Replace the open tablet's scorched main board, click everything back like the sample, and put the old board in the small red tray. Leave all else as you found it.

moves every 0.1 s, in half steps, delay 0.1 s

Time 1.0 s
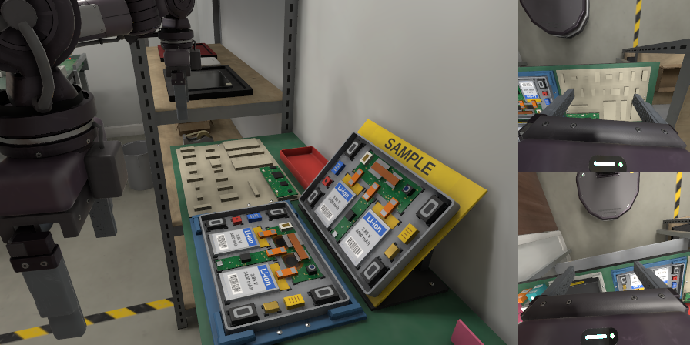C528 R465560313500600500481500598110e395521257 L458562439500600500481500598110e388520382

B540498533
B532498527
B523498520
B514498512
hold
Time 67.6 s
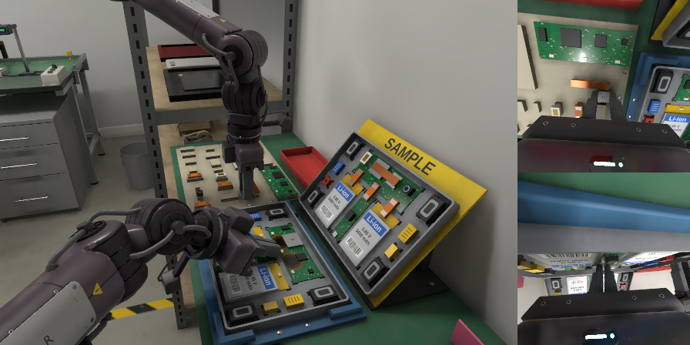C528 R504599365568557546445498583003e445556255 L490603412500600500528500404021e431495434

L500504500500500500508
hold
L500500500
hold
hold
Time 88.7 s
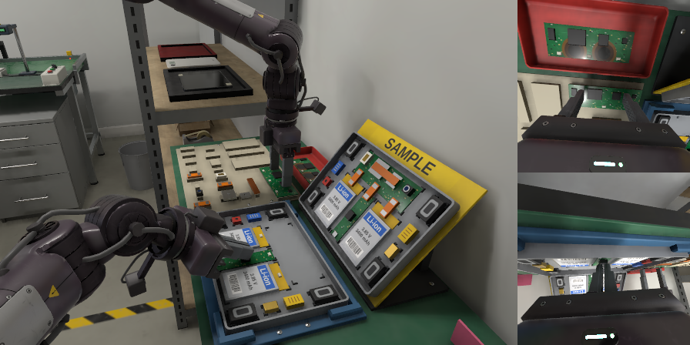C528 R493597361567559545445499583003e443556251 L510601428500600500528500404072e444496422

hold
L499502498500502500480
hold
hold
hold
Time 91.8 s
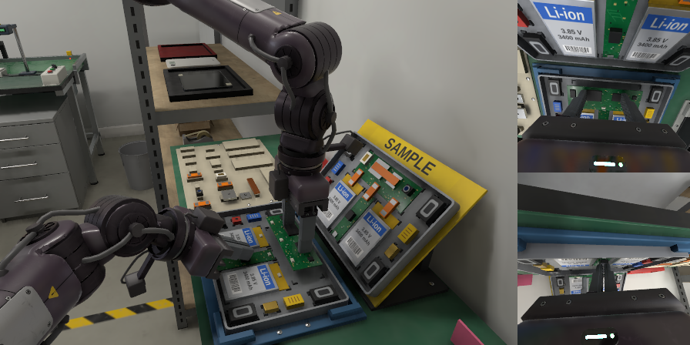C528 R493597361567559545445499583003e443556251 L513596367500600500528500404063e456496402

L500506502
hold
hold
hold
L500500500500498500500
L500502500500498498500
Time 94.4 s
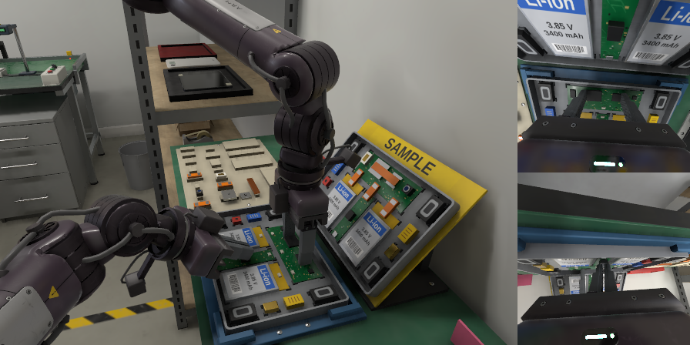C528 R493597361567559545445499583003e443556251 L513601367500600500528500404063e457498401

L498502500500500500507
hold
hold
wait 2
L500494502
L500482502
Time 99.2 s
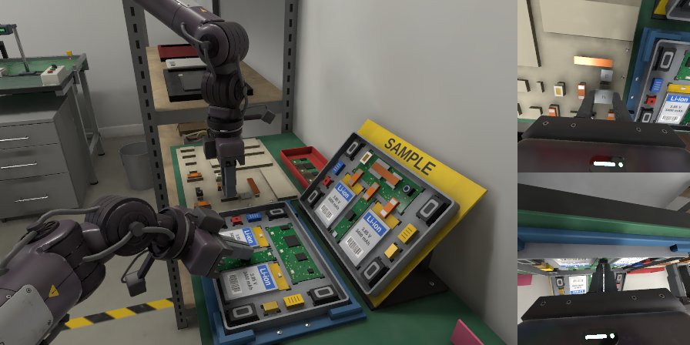C528 R493597361567559545445499583003e443555251 L482597409500600500529500404033e425490438

L534478461
L550484446
L562492428
L568498420
L571500418e573504427
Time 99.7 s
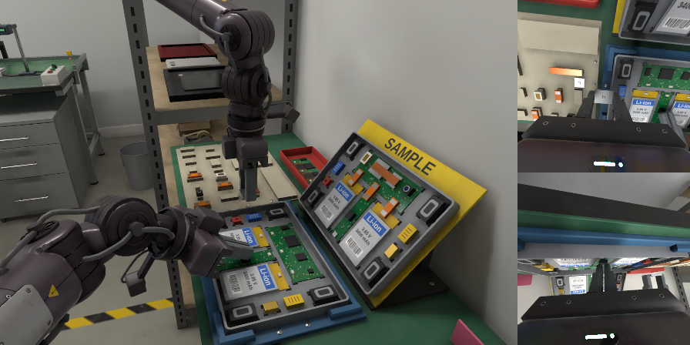C528 R493597361567559545445499583003e443555251 L496593394499600500528500404033e440491427

L568500420
L559498425
L546500435
L533504446
L520508458
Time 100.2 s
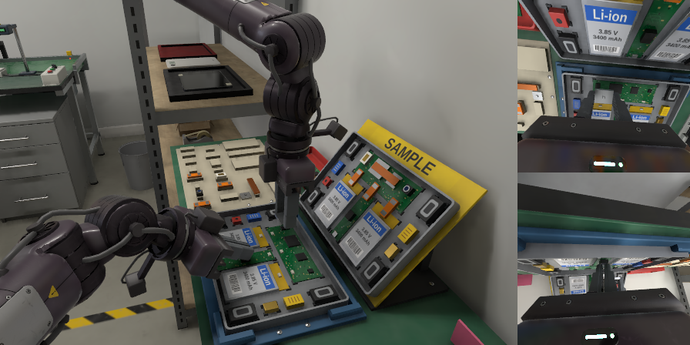C528 R493597361567559545445499583003e443555251 L511594374499600500528500404033e454493409

L510512476
L502512492
L500508500
L500502502
hold
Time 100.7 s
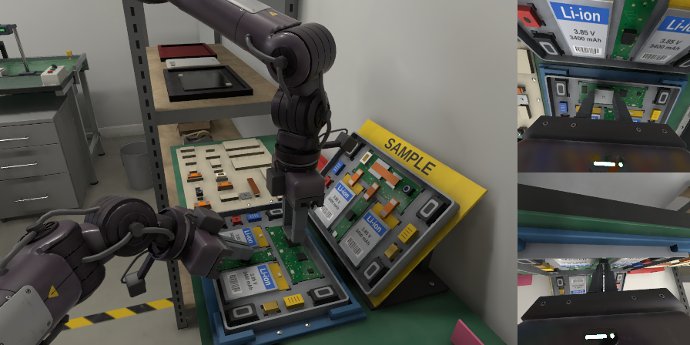C528 R493597361567559545445499583003e443555251 L512596371500600500528500404033e455495405

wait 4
L500500502
hold
hold
hold
L498510500
L498518501
L500518502
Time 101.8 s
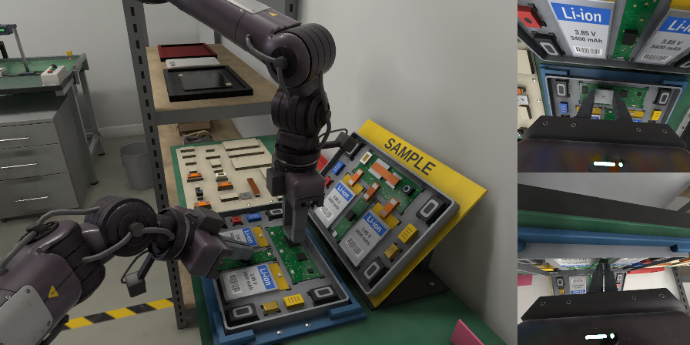C528 R493597361567559545445499583003e443555251 L512597372500600500528500404033e455496405

L500514500
L499510498
L500508500
L500512502
L498516501
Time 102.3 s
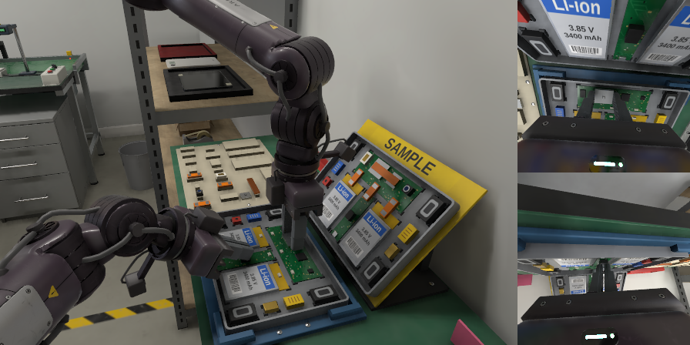C528 R493597361567559545445499583003e443555251 L512600372500600500528500404033e455497404

L498524501
L498530501
L498534501
L500536502
hold
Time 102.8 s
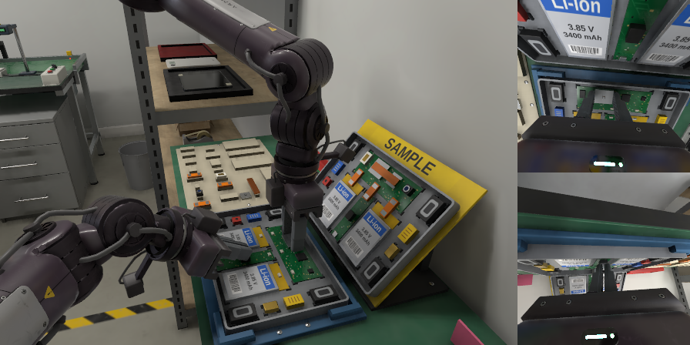C528 R493597361567559545445499583003e443555251 L512601371500600500529500404033e456498403

L498534501
L498524501
L498512501
L498502501
L498496501
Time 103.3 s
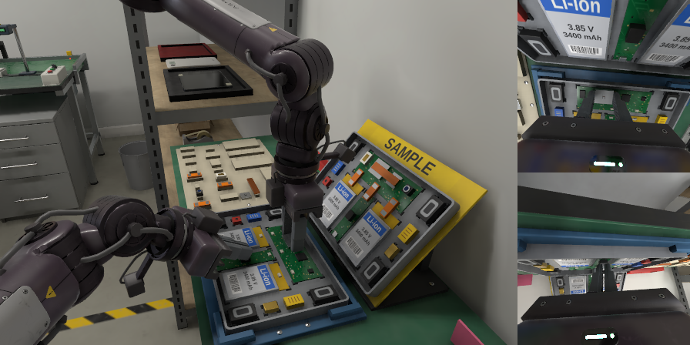C528 R493597361567559545445499583003e443555251 L512601371500600500528500404033e455498404

L500494502
hold
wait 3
L500496502
L500498502500500500510
L500500502500500500508
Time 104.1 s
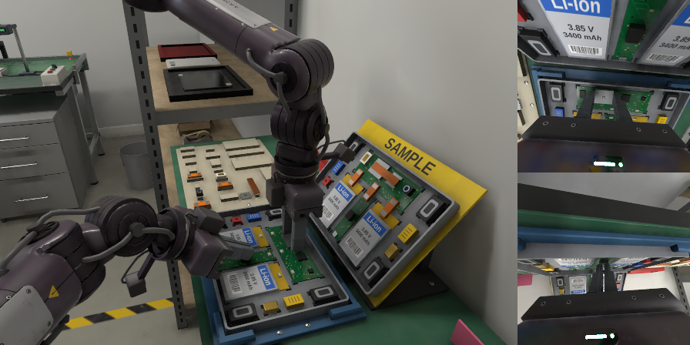C528 R493597361567559545445499583003e443555251 L512601371500600500528500404033e455498404

hold
hold
L498498500
L498486500
L498472501
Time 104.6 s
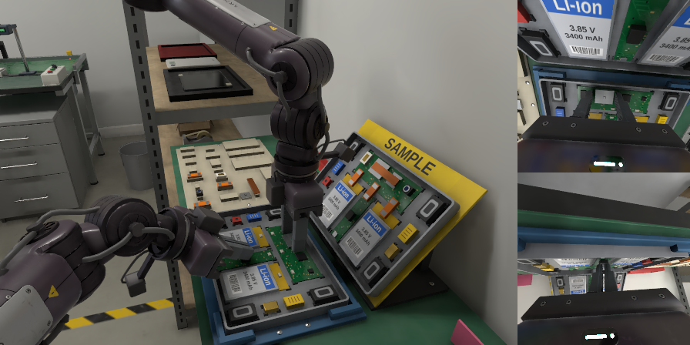C528 R493597361567559545445499583003e443555251 L512600372500600500528500404041e455497405

L493466511
L488468524500500500489
L479480546
L468492564
L456500580
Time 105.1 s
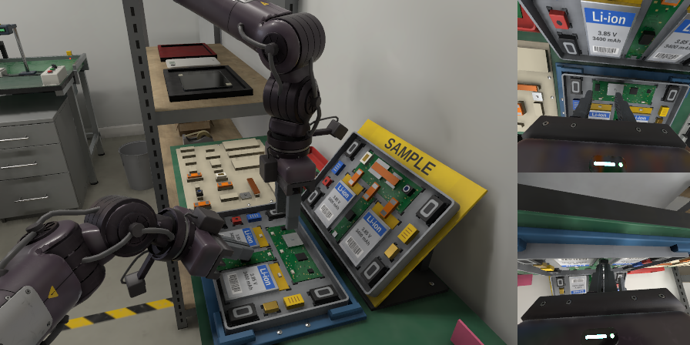C528 R493597361567559545445499583003e443555251 L508593381500600500528500404037e450492415

L450500591
L448500590e446484563
L451502585
L456504574
L463506563
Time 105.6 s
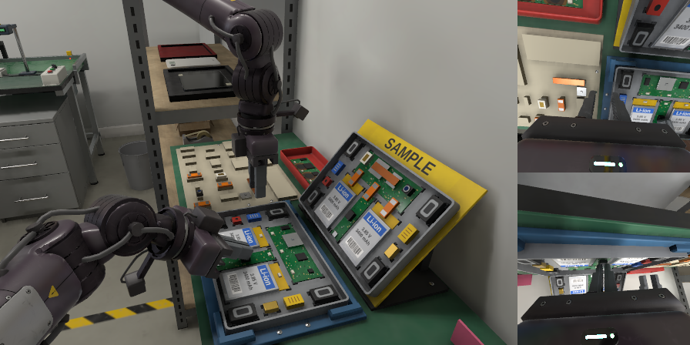C528 R493597361567559545445499583003e443556251 L494593405500600500529500404030e435489432

L473514545
L483520529
L491520512
L497514503
L502508499
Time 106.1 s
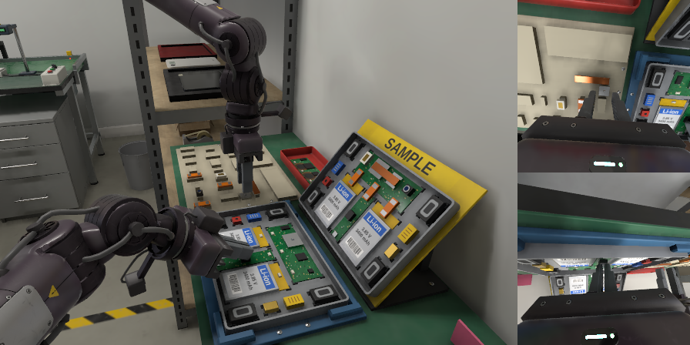C528 R493597361567559545445499583003e443556251 L490598412500600500528500404030e431491435

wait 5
L500498498
hold
hold
hold
L500510498
L500518498
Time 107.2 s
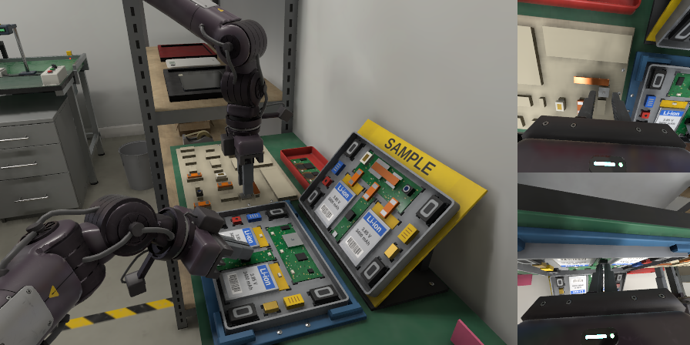C528 R493597361567559545445499583003e443556251 L490598412500600500528500404030e431492435

L499520498
L499516498
L500510498
L500506498
hold
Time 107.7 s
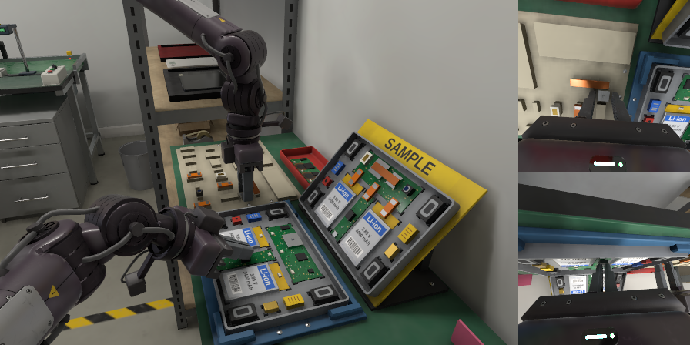C528 R493597361567559545445499583003e443556251 L490603412500600500528500404030e432494434

hold
L500500500500500500480
hold
hold
hold
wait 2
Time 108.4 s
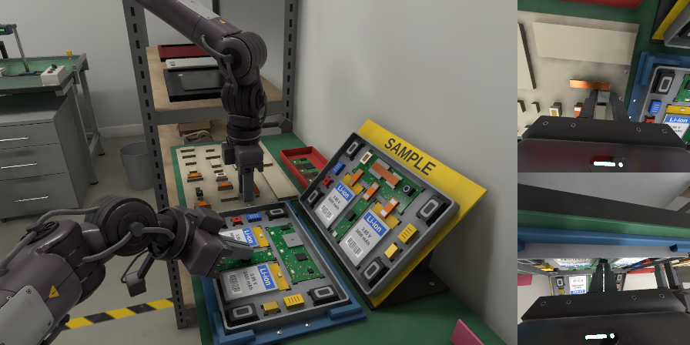C528 R493597361567559545445499583003e443556251 L490603412500600500528500404021e432494434

hold
hold
L500484498
L501470496
L504464491
L508466481
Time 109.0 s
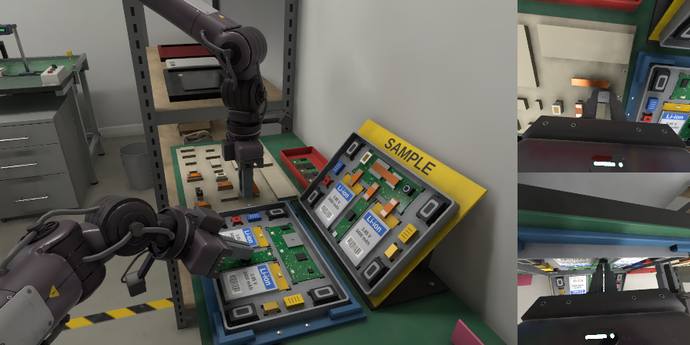C528 R493597361567559545445499583003e443556251 L491599412500600500529500404021e431491435

L518472467
L528480451
L538488433e548498460
L546494418e560504446
L550498409e560506436
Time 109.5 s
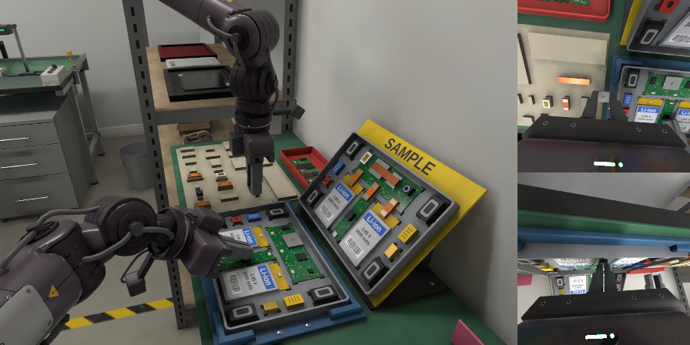C528 R493597361567559545445499583003e443556251 L498593399500600500528500404021e441490426

L551500405
L549498405
L542500407
L534500416
L528502426
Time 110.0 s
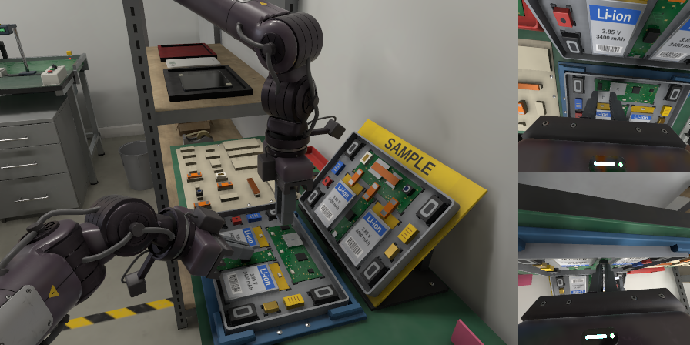C528 R493597361567559545445499583003e443555251 L511593373500600500528500404021e455493406

L520506441
L514508456
L507510477
L503512495
L500508502
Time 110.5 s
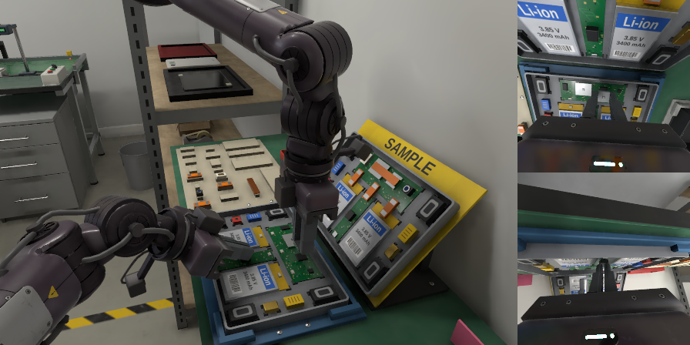C528 R493597361567559545445499583003e443555251 L515595361500600500529500404021e458496397

hold
hold
L500500500
L500502500
L498510500
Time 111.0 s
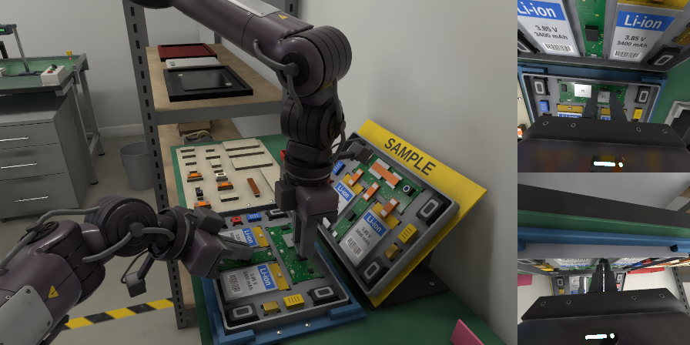C528 R493597361567559545445499583003e443555251 L515596361500600500529500404021e458496397

L498518501
L500518502
L500512500
L498508500
L500508502
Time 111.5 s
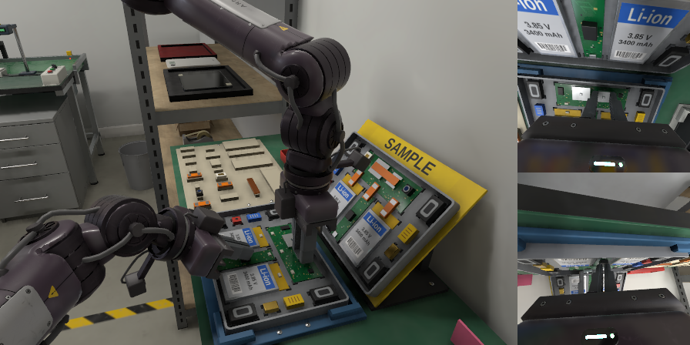C528 R493597361567559545445499583003e443555251 L515600361500600500528500404021e458498396

L500512500
L498518500
L498526501
L498530501
L498534500
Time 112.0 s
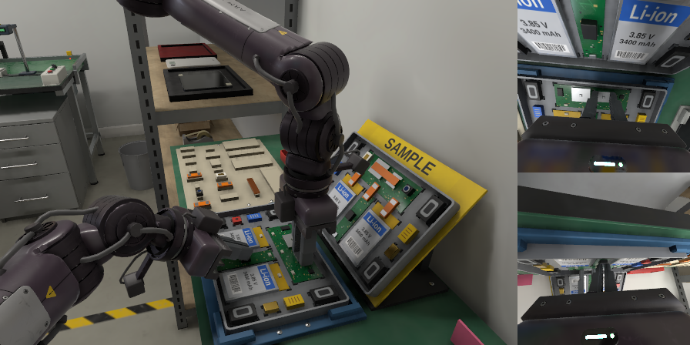C528 R493597361567559545445499583003e443555251 L515601361500600500529500404021e458499394

L498538500
hold
L498534501
L498524501
L498512501
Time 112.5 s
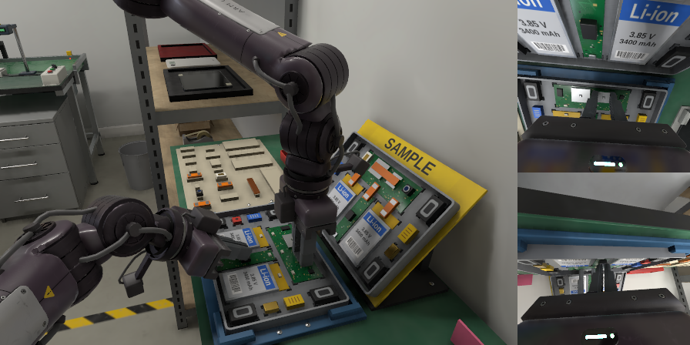C528 R493597361567559545445499583003e443555251 L515601361501600500529500404021e458500394

L498502500
L498496500
L498494500
hold
hold
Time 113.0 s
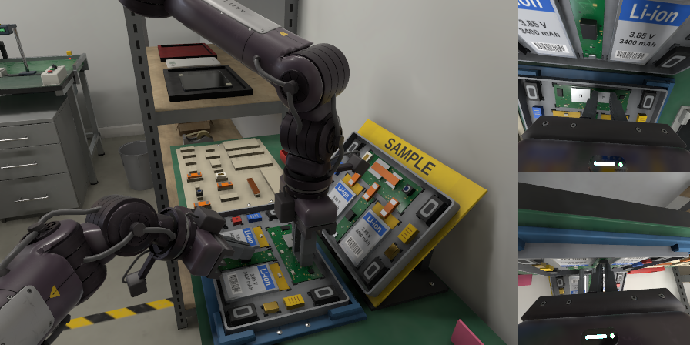C528 R494597361567559545445499583003e443555251 L515601361500600500528500404021e458499396

hold
hold
L498496500
L498498500500502502510
L498498500500502502506
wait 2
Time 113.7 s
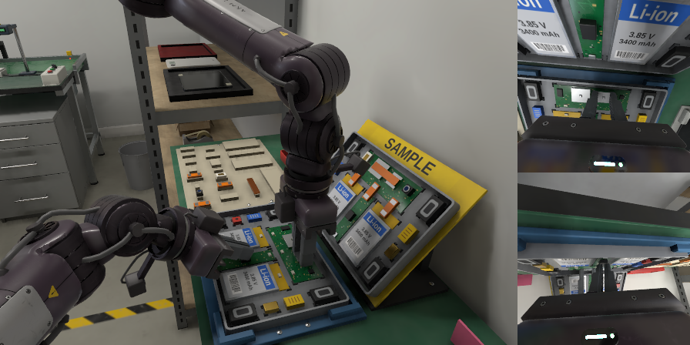C528 R493597361567559545445499583003e443555251 L515601361500600500528500404022e458499395

hold
L498502501500500500500
L500500502
L500488502
L497476503
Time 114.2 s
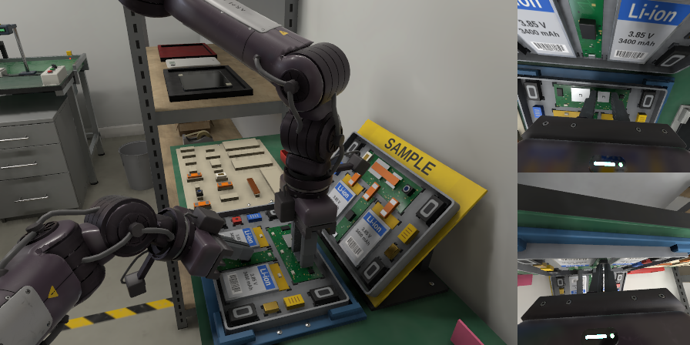C528 R493597361567559545445499583003e443555251 L515600361500600500528500404027e458498396

L492472515
L489472530500500500540
L481478553500500500540
L472488574500500502540
L466494591500500502540
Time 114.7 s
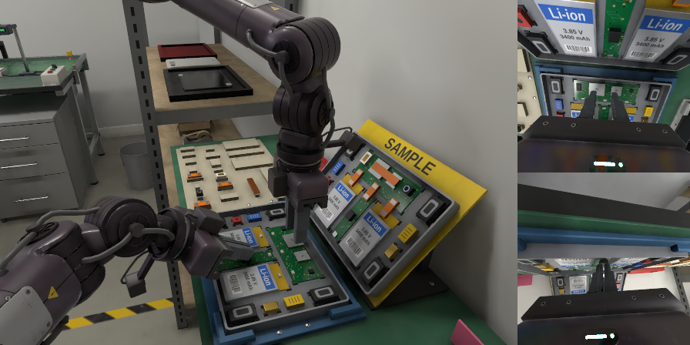C528 R493597361567559545445499583003e443555251 L511593372500600500528500404027e454494407

L464498598500500500540e456480572
L464500602500500500537
L464500602
L462500600
L465500597
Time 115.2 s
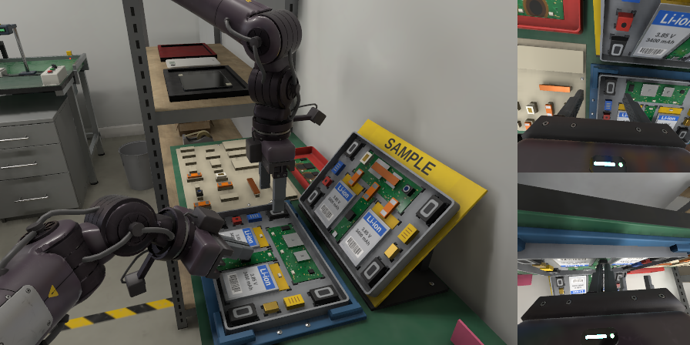C528 R493597361567559545445499583003e443555251 L501593400500600500528500404074e441490426

L470502585
L473504572
L479506555
L486510540
L493512521
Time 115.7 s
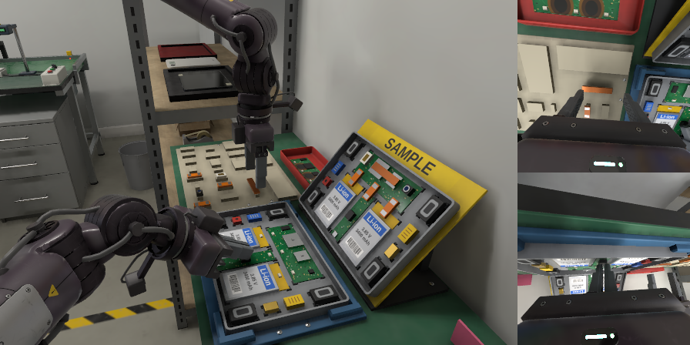C528 R493597361567559545445499583003e443555251 L495595418500600500528500404074e432490434

L496512507
hold
L500502498
hold
hold
L500510498
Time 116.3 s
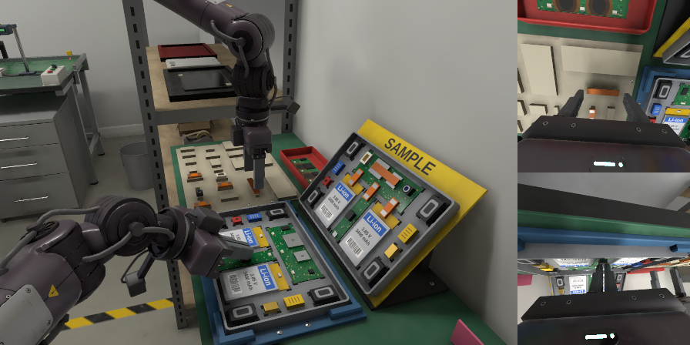C528 R493597361567559545445499583003e443555251 L494596419500600500528500404074e432490434

L500518498
L499520498
L498516500
L500510500
L500504498
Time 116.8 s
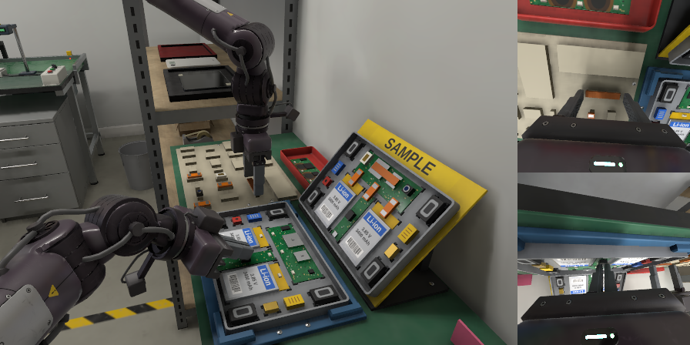C528 R493597361567559545445499583003e443555251 L494601420500600500528500404074e433493433

L501502496
L500500498500500500480
hold
hold
hold
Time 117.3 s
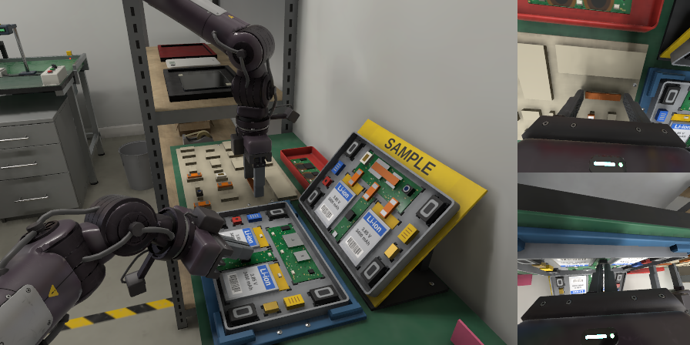C528 R493597361567559545445499583003e443555251 L494601420500600500528500404065e433493433

hold
hold
L499488498
L501474496
L505468489
